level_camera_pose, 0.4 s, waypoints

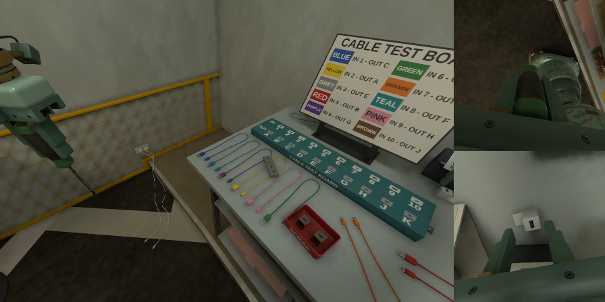R 671 411 298, 7 100 7, -72 1 69, 41. L -307 203 225, 0 100 0, 100 0 -7, 29. Base. Camera 474, 0 68 74, 100 0 0
R668603325507600507428501569041 L423551306500600500600500493029 B500500500

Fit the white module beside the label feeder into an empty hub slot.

R668612326507600507428501569041 L423551306500600500600500493019
